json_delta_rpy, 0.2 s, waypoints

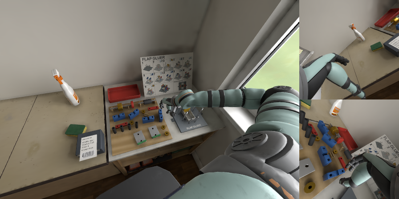R 414 -322 835, -1 0 -100, 98 17 -1, 32, tips 12 17 105, 18 61 106, 3 61 105. L 338 395 1030, -1 0 -100, -100 0 1, 81, tips 13 10 103, 18 -89 104, 3 -90 105. Base. Head -27 44. Camera 118 -38 1385, 56 -33 -76, -46 -89 5

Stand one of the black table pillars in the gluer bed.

{"right": {"position": {"x": 7.7, "y": 61.4, "z": -10.6}, "rotation": {"roll": 0.4, "pitch": -0.2, "yaw": 8.5}, "grip": 0.39, "thumb": {"thumb_x": 0.1, "thumb_y": -0.3, "thumb_z": 0.0}, "index": {"index_x": 0.0, "index_y": 0.1, "index_z": 0.0}, "middle": {"middle_x": 0.0, "middle_y": 0.7, "middle_z": 0.4}}, "left": {"position": {"x": -0.7, "y": -0.1, "z": 0.1}, "rotation": {"roll": 0.1, "pitch": -0.3, "yaw": -0.2}}, "base": {"forward": -0.3, "left": 0.0, "turn_left": 0.0}}
